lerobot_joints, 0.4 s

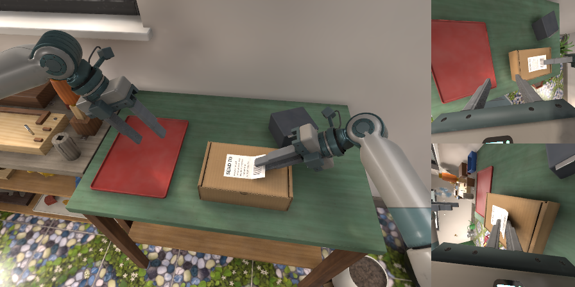R joints 72 27 -62 72 116 -80 24, 675 -26 100, -22 76 -62, 17 -59 -79, 15. L joints 100 61 -83 112 104 -77 70, 583 258 190, 20 -38 -90, 25 -87 43, 70. Torso joints 548. Camera 275 -91 665, 57 29 -77, 42 -91 -3
{"right_j1.pos": 72.5, "right_j2.pos": 26.8, "right_j3.pos": -62.4, "right_j4.pos": 72.2, "right_j5.pos": 116.0, "right_j6.pos": -80.4, "right_j7.pos": 24.2, "right_grip.pos": 11, "left_j1.pos": 100.0, "left_j2.pos": 60.8, "left_j3.pos": -83.3, "left_j4.pos": 112.3, "left_j5.pos": 104.5, "left_j6.pos": -76.9, "left_j7.pos": 69.8, "left_grip.pos": 55, "t1.pos": 548.2}

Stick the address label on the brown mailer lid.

{"right_j1.pos": 78.3, "right_j2.pos": 26.4, "right_j3.pos": -65.1, "right_j4.pos": 73.8, "right_j5.pos": 112.0, "right_j6.pos": -83.8, "right_j7.pos": 30.0, "right_grip.pos": 8, "left_j1.pos": 100.0, "left_j2.pos": 60.8, "left_j3.pos": -83.3, "left_j4.pos": 112.3, "left_j5.pos": 104.5, "left_j6.pos": -76.9, "left_j7.pos": 69.7, "left_grip.pos": 55, "t1.pos": 548.2}
